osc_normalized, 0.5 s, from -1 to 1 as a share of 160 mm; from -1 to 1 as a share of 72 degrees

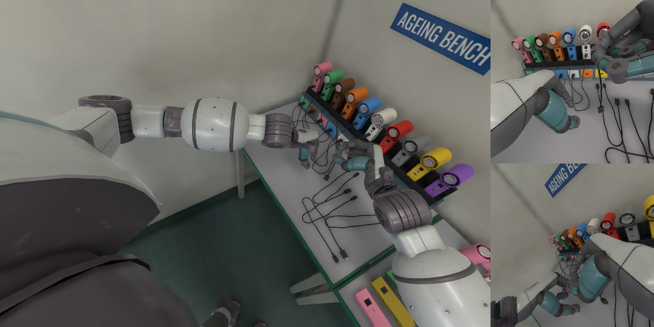R 609 22 221, 23 88 -42, 97 -25 0, 0, tips 24 47 133, 28 62 135, 9 56 79. L 612 86 111, 1 -34 -94, -100 4 -2, 12, tips 21 -35 153, 23 -81 155, 9 -55 93. Base. Camera 108 39 743, 48 31 -82, 54 -84 0

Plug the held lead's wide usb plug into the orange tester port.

[0.000, 0.000, 0.000, 0.000, 0.000, 0.000, 1.00, 0.000, 0.000, 0.000, 0.000, 0.000, 0.000, 0.000, 0.000, 0.000, -0.012, -0.083, 0.006, -0.004, 0.006, 0.021, 0.80, 0.000, 0.000, 0.000, 0.000, 0.000, 0.000, 0.000, 0.000, 0.000, 0.000, 0.000, 0.000]
